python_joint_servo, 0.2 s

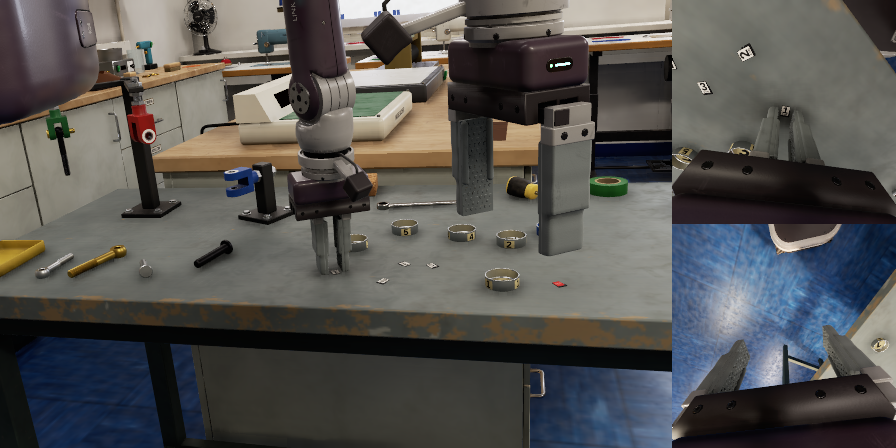R joints -2 26 41 95 0 18 2, 412 -176 181, 0 0 -100, 0 100 0, 94. L joints 2 61 33 83 108 -6 -26, 405 223 13, 1 9 -100, -99 11 0, 17. Torso joints 853. Camera 142 -570 333, 31 90 -31, 93 -35 -8
right.servo_j([-0.036, 0.455, 0.708, 1.651, 0.002, 0.322, 0.034])
right.gripper.move(0.094)
left.servo_j([0.038, 1.070, 0.577, 1.451, 1.880, -0.098, -0.460])
left.gripper.move(0.017)
torso.move(0.853)

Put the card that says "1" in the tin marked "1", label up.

left.servo_j([0.039, 1.072, 0.580, 1.447, 1.878, -0.098, -0.459])
